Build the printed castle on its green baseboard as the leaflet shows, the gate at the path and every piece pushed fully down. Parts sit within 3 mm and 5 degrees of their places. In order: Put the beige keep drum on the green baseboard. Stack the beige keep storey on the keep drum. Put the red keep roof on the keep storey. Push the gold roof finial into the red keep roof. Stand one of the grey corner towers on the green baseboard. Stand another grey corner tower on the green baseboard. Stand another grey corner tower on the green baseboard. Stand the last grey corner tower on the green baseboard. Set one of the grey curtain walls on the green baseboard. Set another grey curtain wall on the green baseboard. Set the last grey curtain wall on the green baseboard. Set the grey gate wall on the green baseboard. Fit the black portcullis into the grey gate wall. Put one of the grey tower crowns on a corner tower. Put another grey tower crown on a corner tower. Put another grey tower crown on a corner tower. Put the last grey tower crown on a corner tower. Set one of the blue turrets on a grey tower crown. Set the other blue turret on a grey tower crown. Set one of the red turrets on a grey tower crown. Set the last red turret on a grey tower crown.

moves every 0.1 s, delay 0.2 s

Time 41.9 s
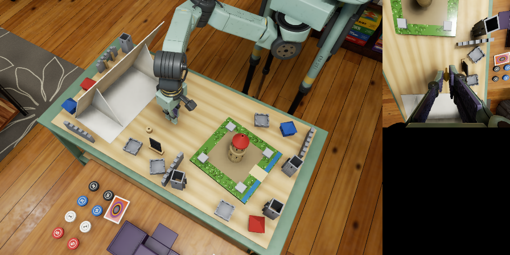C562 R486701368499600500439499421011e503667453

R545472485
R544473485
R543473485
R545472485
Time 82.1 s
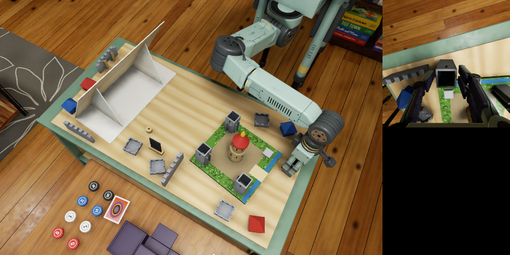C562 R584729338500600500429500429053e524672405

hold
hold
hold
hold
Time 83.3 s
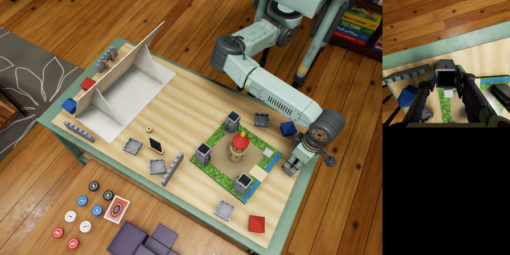C562 R584726338500600500430500429039e524671405

R490476508500476500500
R488483510501469500500
R488488510501466500500
R487490510501466500500
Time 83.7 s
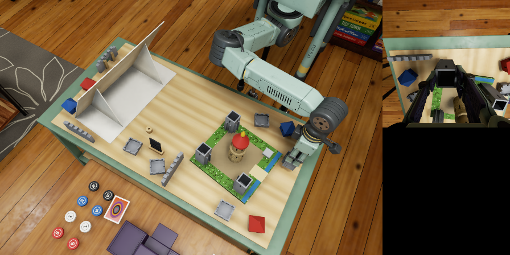C562 R580716341500600500458500409039e522669409

R487491511500466500500
R487491511500466500500
R487492510500466501500
R488495510500467500500
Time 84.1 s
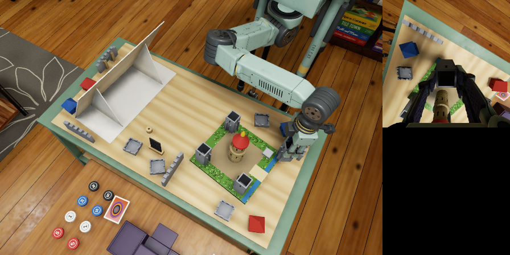C562 R575711346501600500510500401039e517672413

R488500511501466500500e490503511
R488506510501467500500e491499513
R488515509500470500500e489507511
R491522507500476500500
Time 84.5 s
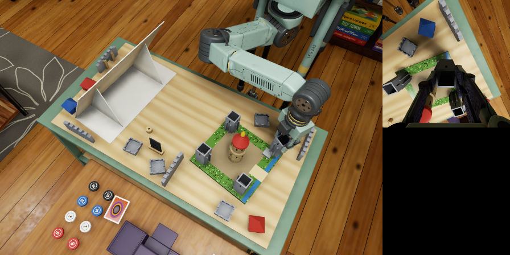C562 R569711350500600500558500419039e513673417

R494520505500485500500e492512505
R498514502500494500500e497500505
R500508501e500493504
R500504500e501492503
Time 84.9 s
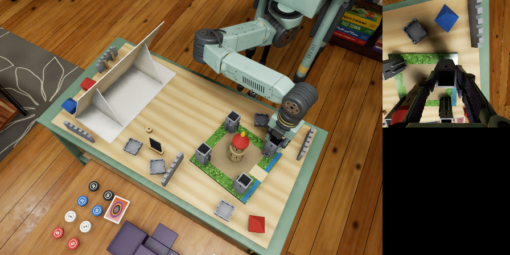C562 R566719352501600500576500435039e509677420

hold
hold
hold
hold
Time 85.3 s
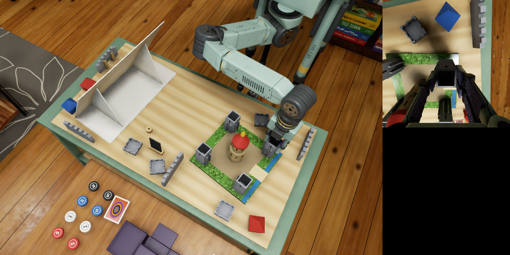C562 R566720352501600500576500435039e509675421

hold
R500501500
R500503501
R500505501
R500505500
R500505500
R500505500
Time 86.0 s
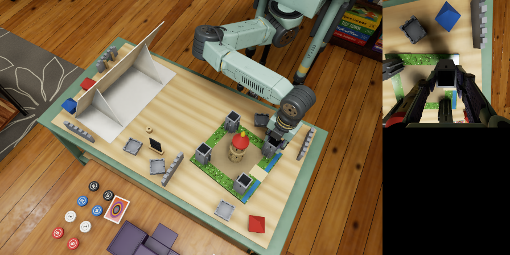C562 R566722353501600500576500435039e509676421

R499506500
R500506500
R500506500
R500504500
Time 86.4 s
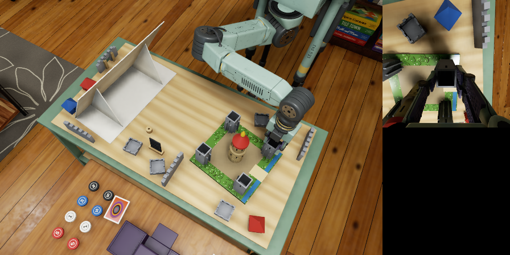C562 R566724353500600500576500435039e509677421

hold
hold
R500502500500500500514
hold
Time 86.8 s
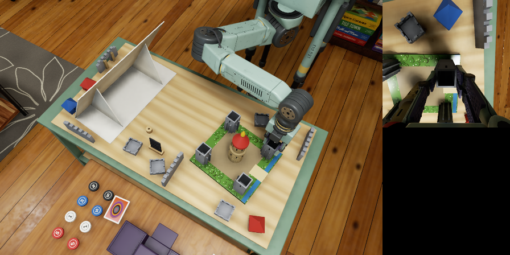C562 R566725353500600500576500435039e509678421

hold
hold
hold
hold
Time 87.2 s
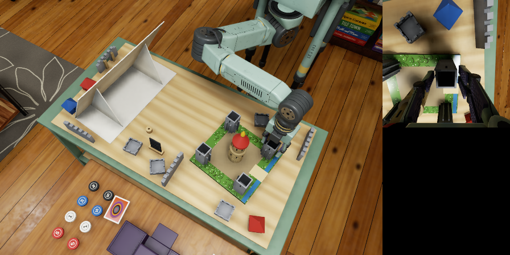C562 R566726353500600500576500435053e508678421

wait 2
R500493500
R500484500
R502473501
R506464501500499500500
R517468504500497500500
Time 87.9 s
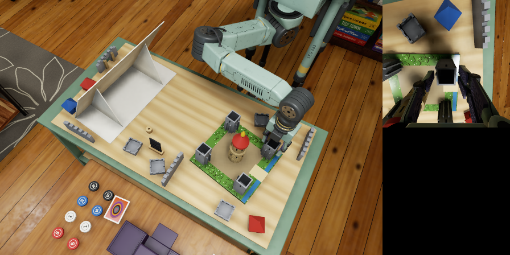C562 R566721353500600500576500435053e510675421

R528478507500496500473
R536495509500495501500
R542510510500493500500
R545519511501493500500
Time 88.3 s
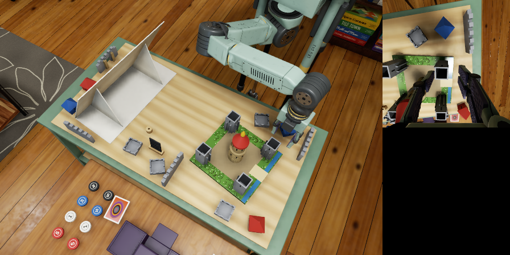C562 R575709355500600500579500439051e515669417

R545523511501493500500
R540526509500494499500
R532527508500495499500
R519521505
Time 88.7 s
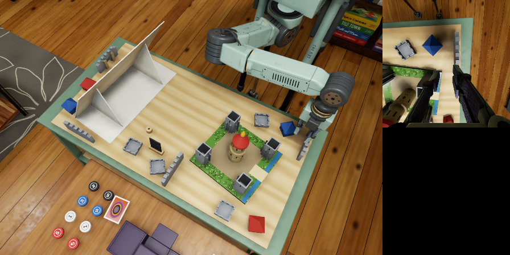C562 R595718360499600500585501448026e522671408

R508514502500499500500
R502509501
R500504500
hold
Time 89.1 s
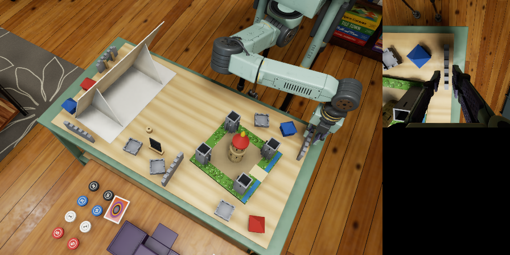C562 R602726361499600500587501451026e524673405

R500501500
hold
hold
hold
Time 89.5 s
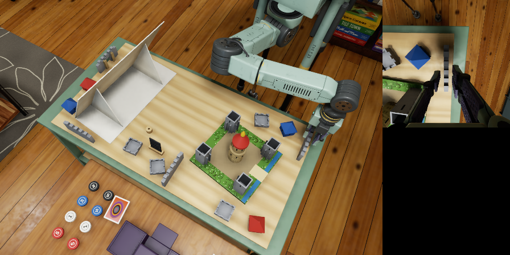C562 R602727361500600500587500451026e524674405

R499503499
R499509499499500499500
R499516500
R500520500
R500517500
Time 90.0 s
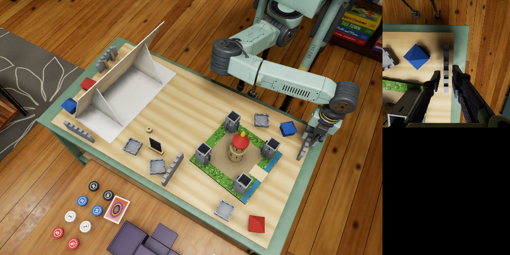C562 R602730361500600500587499451026e522676405

R500512500
R500505500
hold
hold
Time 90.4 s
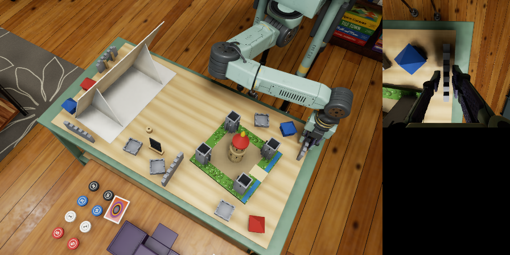C562 R602736361500600500587499451026e522678404

R500500500500500500474
hold
hold
hold
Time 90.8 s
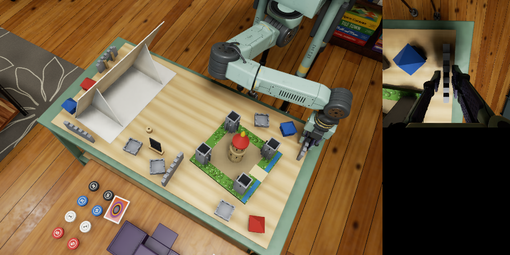C562 R602736361501600499587499451019e522678404

hold
hold
hold
hold
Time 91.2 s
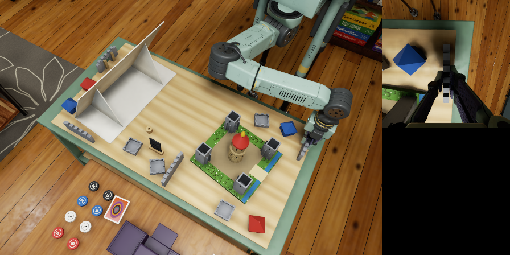C562 R602736361501600499587499451012e522678404

hold
hold
R500494500
R499486501500501500500
R495476503500505500500
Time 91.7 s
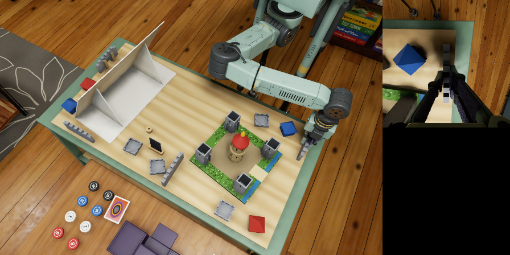C562 R602736361501600500587499451011e522678404

R490469505500511500500
R481470509500520500500
R472473513501528500500
R468476514501532500500
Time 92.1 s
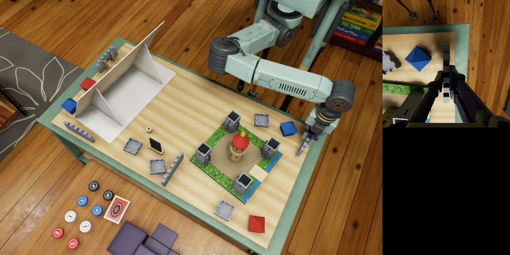C562 R599725363501600499580499440011e519671410

R467477512501533500500e483494527
R466477509501533501500e484496526
R466477506501533501500
R465476504500534500500
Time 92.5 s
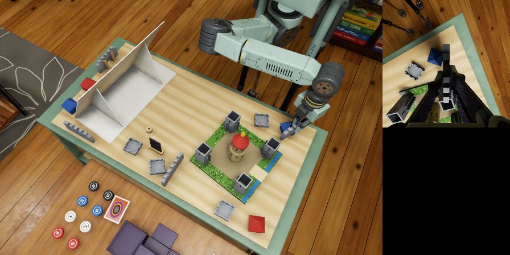C562 R585714369501600499543499410011e512667423

R465476503500533500500
R464477499500533500500e492497520
R465479496500533501500e494500514
R465488494501533501500
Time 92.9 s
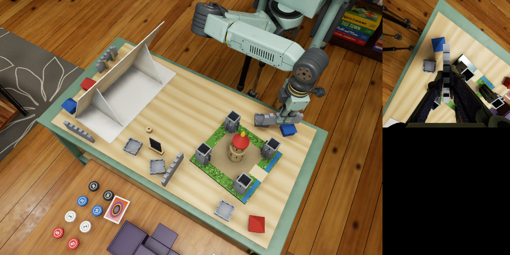C562 R569704370500600499493499400011e508662436

R467498493500531501500
R472513493500527500500
R480523494500520500500
R490521497499510501500
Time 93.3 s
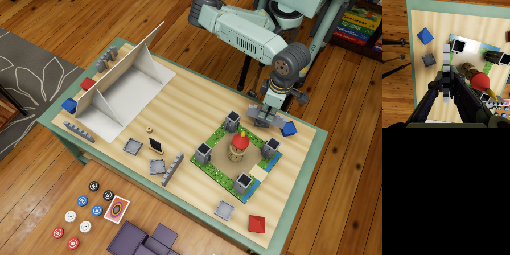C562 R554700368500600500446500416011e506661442

R496515499499504501500
R500508500
R500504500
hold
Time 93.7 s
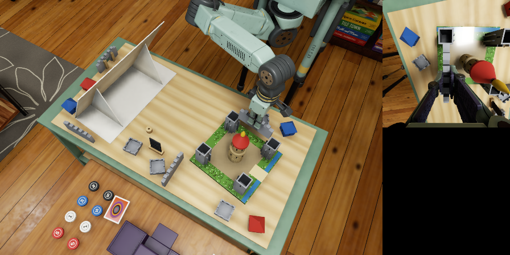C562 R550709366499600499435499424011e505663443

R500500500
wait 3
R500501500
R500503501
R500504501500500499500
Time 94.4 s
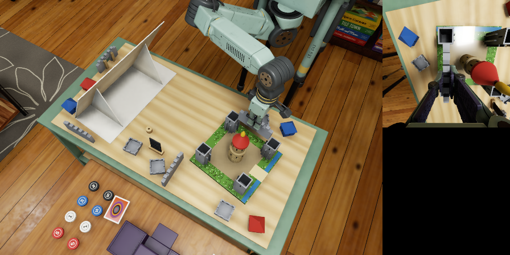C562 R550709366499600499435499424011e505663443

R500505500
R501505500
R501506500
R500506500
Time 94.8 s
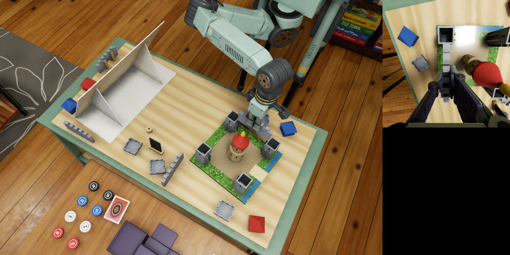C562 R550712367500600499435500424011e504664443

R500505500
R500505500
R500505500
R500506500
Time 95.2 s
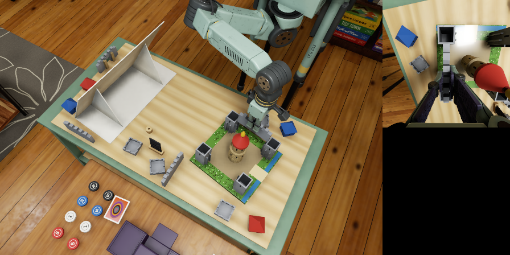C562 R550714367500600499435500424011e503665443

R500506500
R500505500
R500505500
R500505500
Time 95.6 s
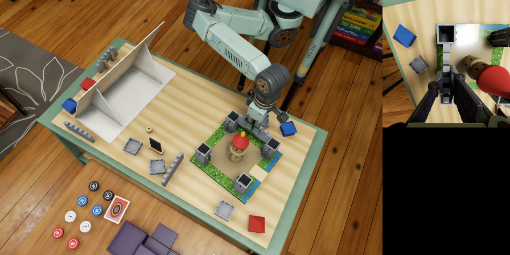C562 R550717367500600499435500424011e503666443

R500505500
R500505501
R500504501
hold
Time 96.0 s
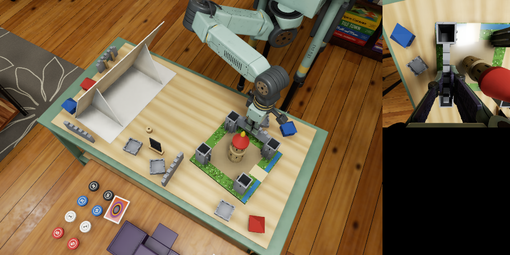C562 R550719367500600499435499424011e502667443

hold
R500502500
R500506500
R500511500
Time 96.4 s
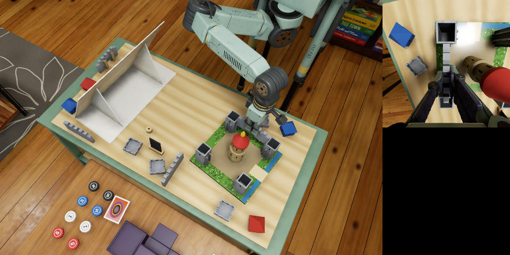C562 R550720367500600499435500424011e502667443

R500515500
R500518500
R500518500
R501515500
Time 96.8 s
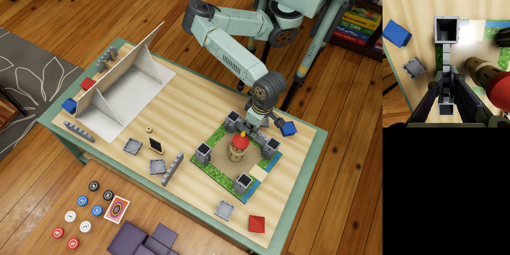C562 R550726367500600499435500424011e501670443

R501512500
R500508500
R500505500
R500504500
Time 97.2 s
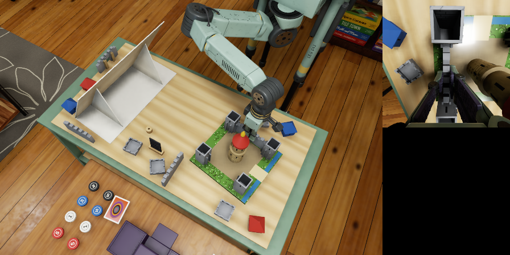C562 R550732367500600499435499424011e501672443

R500504500
hold
hold
R500500500500500500500
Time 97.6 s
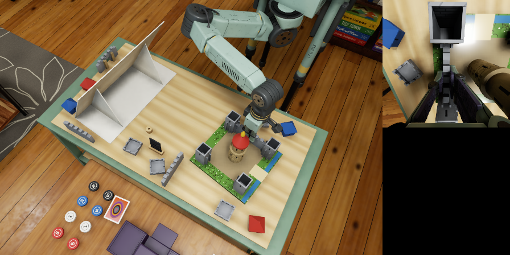C562 R550733367499600500435499424011e501673442

hold
hold
hold
R500500500500500500514
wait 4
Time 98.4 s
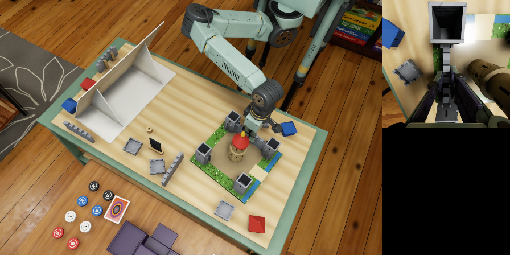C562 R550733367499600500435499424019e501673442

hold
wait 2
R500494500
R499486500
R498473500
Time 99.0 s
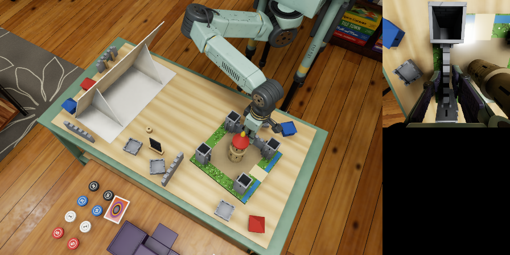C562 R550733367499600500435499424026e501672442

R496462501500502500500
R487464503500506499500
R476473504500511500500
R467485504501516500500
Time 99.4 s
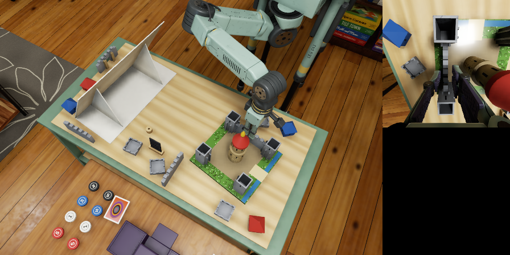C562 R549720367500600499433499425026e502667445

R464495503501518500500
R462501501500519500500
R461503499500519500500
R461503497500519500500
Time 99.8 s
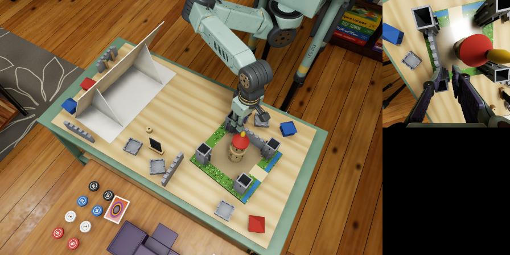C562 R534714368500600500417500444026e501665453

R461502494500518500500
R462502491500518501500
R463503488500519501500
R464503485500519501500
